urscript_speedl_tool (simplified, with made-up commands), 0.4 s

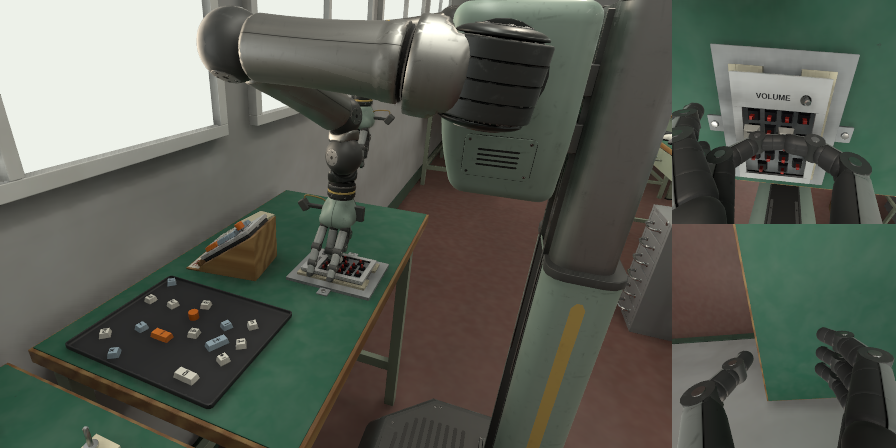R 76 307 1149, 1 100 0, -38 0 -92, 72, tips 0 -45 145, 23 44 147, 0 44 147, -23 44 147. L 15 447 796, -3 100 -5, 39 6 92, 0, tips 0 8 126, 23 -90 138, 0 -4 128, -23 -92 138. Base. Camera 479, 1 41 91, 100 -3 0

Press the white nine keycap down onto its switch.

right: speedl(in_tool([0.000, 0.000, 0.000, 0.00, 0.00, 0.00]), a=5)
right: rq_move(110)
right: set_thumb([0.000, 0.000, 0.000])
right: set_index([0.000, 0.000, 0.000])
right: set_middle([0.000, 0.000, 0.000])
right: set_ring([0.000, 0.000, 0.000])
left: speedl(in_tool([0.000, -0.004, -0.003, 0.00, 0.00, 0.00]), a=5)
left: rq_move(255)
left: set_thumb([0.000, 0.000, 0.000])
left: set_index([0.000, 0.012, 0.007])
left: set_middle([0.000, -0.003, 0.001])
left: set_ring([0.000, 0.000, 0.000])
set_base([0.000, 0.000, 0.000])
